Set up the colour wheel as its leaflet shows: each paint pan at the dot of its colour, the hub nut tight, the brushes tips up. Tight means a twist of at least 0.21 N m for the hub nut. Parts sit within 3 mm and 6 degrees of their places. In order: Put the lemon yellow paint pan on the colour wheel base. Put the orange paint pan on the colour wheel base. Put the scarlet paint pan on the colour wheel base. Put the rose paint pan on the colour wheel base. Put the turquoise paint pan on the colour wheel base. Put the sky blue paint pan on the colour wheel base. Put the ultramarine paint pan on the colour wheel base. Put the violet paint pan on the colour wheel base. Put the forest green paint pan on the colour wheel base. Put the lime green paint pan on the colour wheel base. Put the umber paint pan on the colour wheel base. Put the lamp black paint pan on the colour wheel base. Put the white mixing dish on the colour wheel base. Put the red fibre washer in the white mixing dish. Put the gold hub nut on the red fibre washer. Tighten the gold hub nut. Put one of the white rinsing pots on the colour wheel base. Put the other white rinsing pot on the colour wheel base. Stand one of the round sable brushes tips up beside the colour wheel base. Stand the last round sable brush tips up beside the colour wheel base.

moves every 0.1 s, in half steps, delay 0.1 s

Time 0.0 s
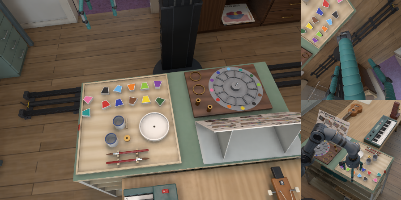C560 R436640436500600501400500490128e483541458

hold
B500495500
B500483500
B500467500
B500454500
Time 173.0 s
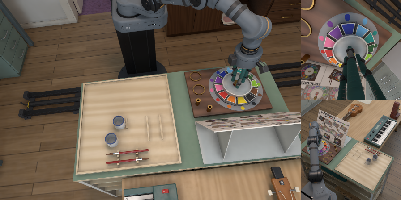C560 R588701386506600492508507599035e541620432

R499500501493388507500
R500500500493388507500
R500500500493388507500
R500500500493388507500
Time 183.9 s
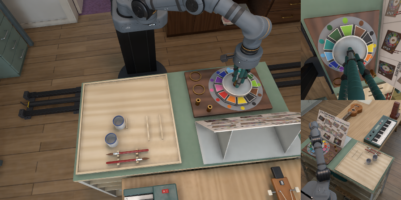C560 R587701386506600492549490413026e537621427

R500500500508602491500
R500500500508602491500
R500500500507602493500
R500500503507602493500
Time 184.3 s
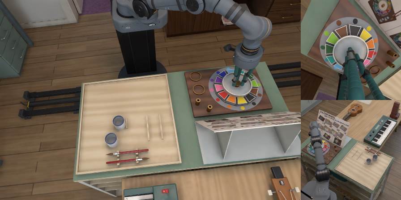C560 R587701386506600492467494406026e538620428

R500500503508602491500
R500500503508604491500
R500500503508606491500
R502500504508608491500
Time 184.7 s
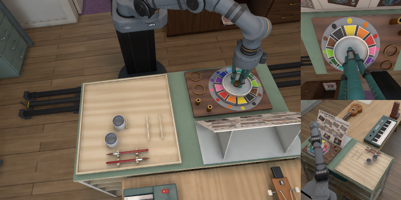C560 R587701386506600492417501444028e538619428

R500500500507606493500
R499500501508604494500
R503500503508604491500
R503500503507606490500
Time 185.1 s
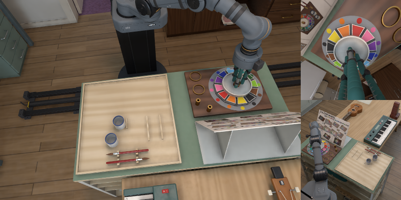C560 R587701386505600493402506516026e539619429

R501500499507606490500
R499500499508608491500
R500500503508608494500
R500502503507606493500
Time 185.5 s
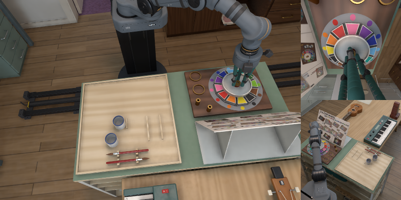C560 R587701386507600493438510578029e539619430

R501500501504582496500
R500500500503554497500
R499500501503530497500
R501500501
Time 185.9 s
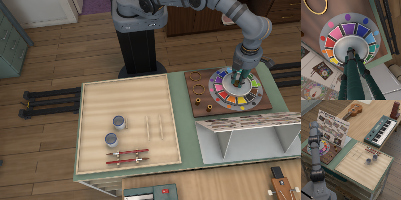C560 R587702386506600492485509598026e540619431

hold
R501500501
R501500501500502500514
hold
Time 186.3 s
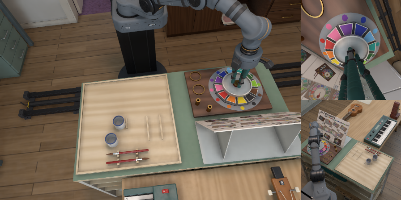C560 R587701386506600492487508599027e540619431

hold
hold
hold
R499494499
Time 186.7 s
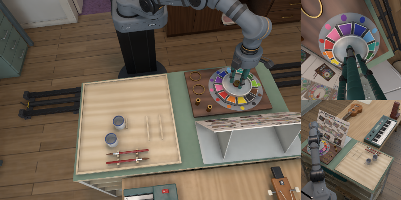C560 R588702386506600492488508599040e540619431

R496486499500498500500
R483476495500494500500
R464472489500490500504
R437472480500482503500
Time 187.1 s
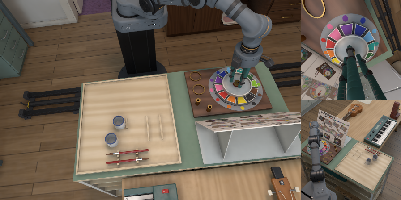C560 R585698386506600492485508598040e537615431

R414476472500476503507
R393484466500470503500e439454490
R381492464502466504504e434462486
R380496465500466506500e431466480
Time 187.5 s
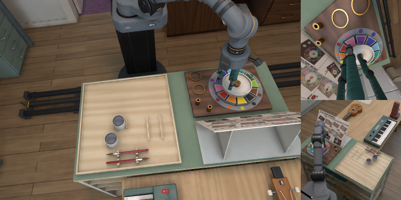C560 R565694379506600493466508594048e524605429

R380500462500466506504
R378502461500466506500
R378502464500466506503
R378502464502464504500
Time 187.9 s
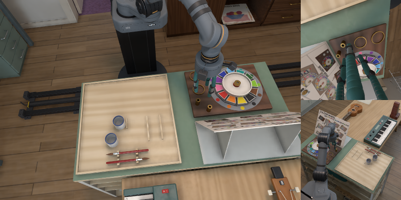C560 R539694371504600495443507582055e509600424

R377502462502464504500
R378502461500464503500
R380502462499464504504
R378502464500464506500
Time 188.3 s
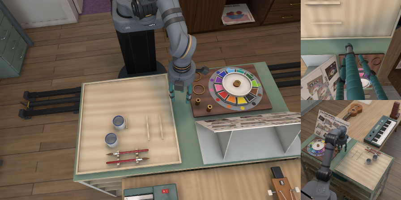C560 R513694363503600496423505563058e494598418

R378502464502464504500
R378504461502464504500
R380504462500464503503
R384504463500464503500
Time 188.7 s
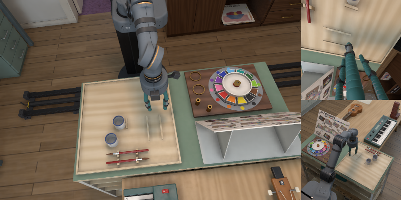C560 R487695355501600498408502540062e478600411

R387506466500468503500
R394510467500470503500
R405512470500474503500
R421512476500480503500
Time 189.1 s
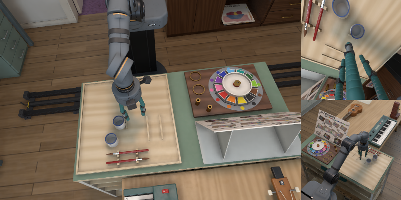C560 R463696348500600499401500517064e464605404

R437512480500484503500
R457508488499490501500
R473504491500494500500
R487502496
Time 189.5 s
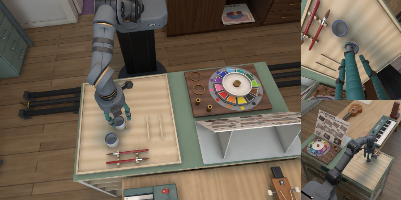C560 R451698344499600499400500507064e457609401

hold
hold
hold
R500506500
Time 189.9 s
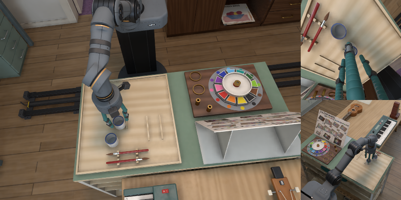C560 R450698344499600499400499506064e457609401

R497516500501500501500
R499524501
R500528500
R500522500
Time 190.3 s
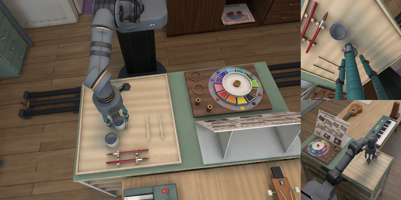C560 R450702344499600500400499506064e457611399

R500512500500500500460
R500502500500500500460
R500498500500500500460
R499498499500500500460
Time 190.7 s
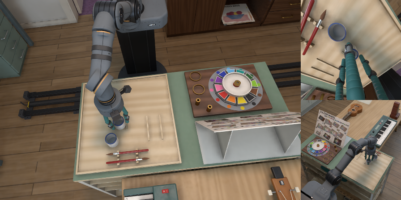C560 R450704344499600500400499506055e457612399

R497500500500500500460
R500500500500500500490
R500500500500500500490
R500500500500500500490
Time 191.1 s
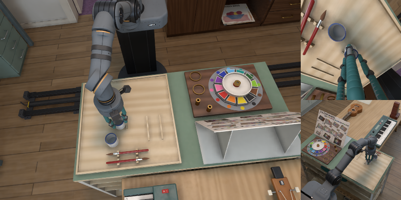C560 R450704344499600500400499506048e457612399

hold
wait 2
R501494501
R504486501
R519476506500496500500
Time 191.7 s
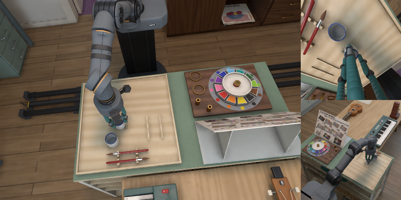C560 R450702344499600500400499506048e457611400

R536470514500492500500
R562470527501488501500
R585474538503484500500
R602482543503480500500
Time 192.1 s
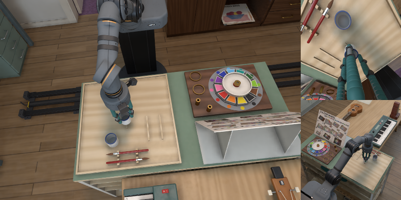C560 R462697349499600500400499497048e465604405

R609488547501478499500
R614494551500478500500
R614496551501478501500
R615496549503478500500
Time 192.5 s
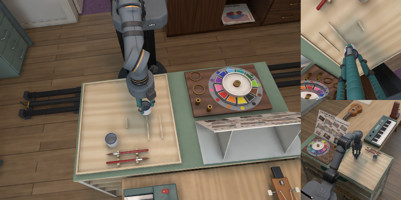C560 R486695360498600500402498481048e479598413

R614496548501478499500
R614498548501478499500
R614498551501478499500
R615498549501476499500
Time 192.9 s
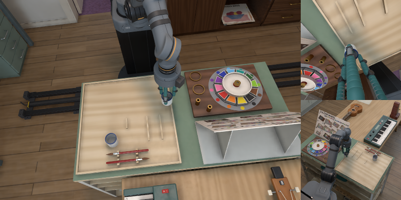C560 R511695370499600500406499465048e492596419

R611500548501476499500
R604504547501480499500
R595506542500482500500
R581508534500486500500
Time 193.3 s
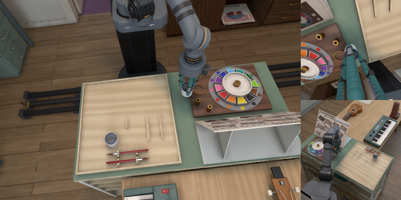C560 R533695380499600501413499450048e505597424

R565510527501488499500
R543508518500492497500
R525506512
R512502505500498500500
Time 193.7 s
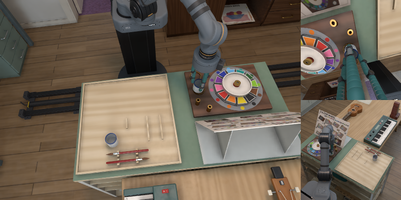C560 R543697385499600501416500445048e512598426

R504500501
hold
hold
hold
hold
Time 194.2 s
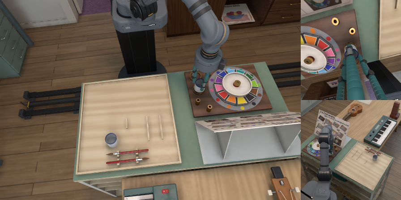C560 R544697385499600501417499445048e512599426

R499506501499500499500
R499512501
R499516501499500499500
R497518500e509502502
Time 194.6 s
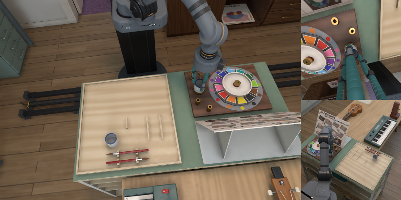C560 R544699385499600500417500445048e512599426

R497514500e509502502
R500508500499500501516e504502501
hold
R500498500
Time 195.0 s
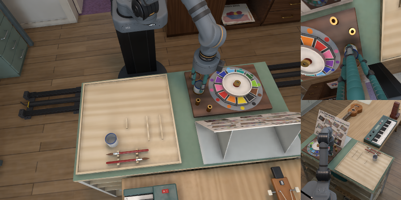C560 R543701385499600499417499445054e513599426

hold
hold
hold
hold
hold
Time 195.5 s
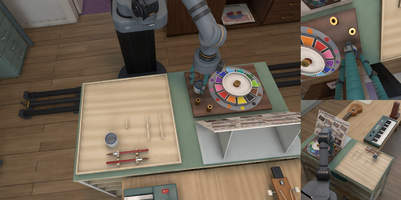C560 R544701385499600499417499445064e513599427

hold
R500494500
R499486499
R490474493500502500500
R478466488500504500500
R457466473499508499500
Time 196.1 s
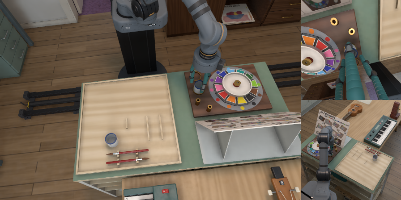C560 R542697384499600499416499445064e511597427

R435470459497514500500
R409480446497518500500
R396490436494520500500
R388498432494520500500
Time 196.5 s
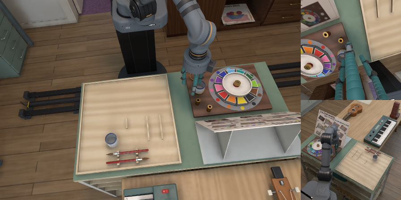C560 R527692375499600497411498455064e500595424

R388500432494522500500
R388502432496522499500
R387504431494522500500
R387504431494522500500
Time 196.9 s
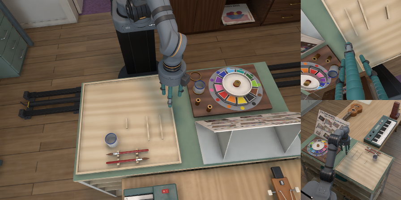C560 R503692360499600494405497470064e487597416

R388504432493522499500
R388504432493522499500
R388504432493522499500
R388506432493522499500
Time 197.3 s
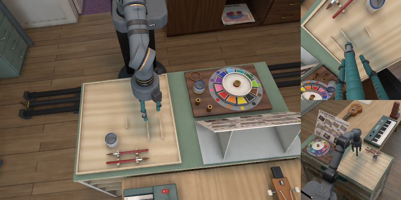C560 R478693345499599490401497486064e473602407

R391506435493520499500
R399508439493520499500
R409512443494518497500
R423514451496514499500
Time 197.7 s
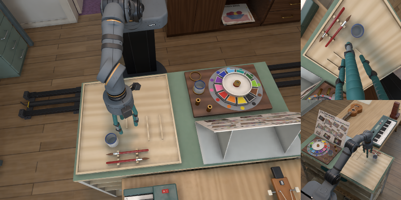C560 R456694332498599486400498502064e459613398

R439514460494510500500
R459510473494506500500
R475506485
R490502493
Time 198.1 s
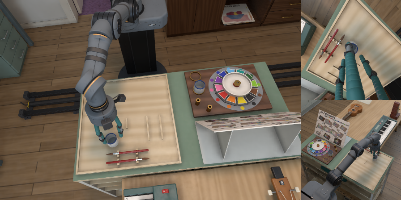C560 R444697325498599484400499509064e453620394

hold
hold
hold
R500510497503502500500
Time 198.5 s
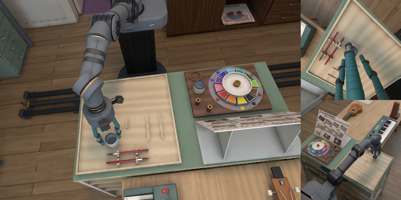C560 R443697324498599484400499508064e453620394

R500520497
R500532497503500500500
R500536500503500500500
R500530500
